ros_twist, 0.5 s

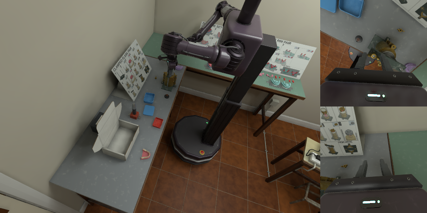R 480 -261 158, 76 4 -64, 5 -100 0, 38. L 401 8 175, 0 0 -100, 42 -91 0, 41. Base. Camera 233 1018 1039, 12 -61 -78, -95 -30 8

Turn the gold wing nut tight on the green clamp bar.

right_twist: {linear: {x: 0.000, y: 0.000, z: 0.000}, angular: {x: 0.00, y: 0.00, z: 0.00}}
right_gripper: {position: 0.038}
left_twist: {linear: {x: -0.001, y: -0.001, z: -0.001}, angular: {x: 0.00, y: 0.00, z: -0.23}}
left_gripper: {position: 0.000}
cmd_vel: {linear: {x: 0.000, y: 0.000}, angular: {z: 0.000}}
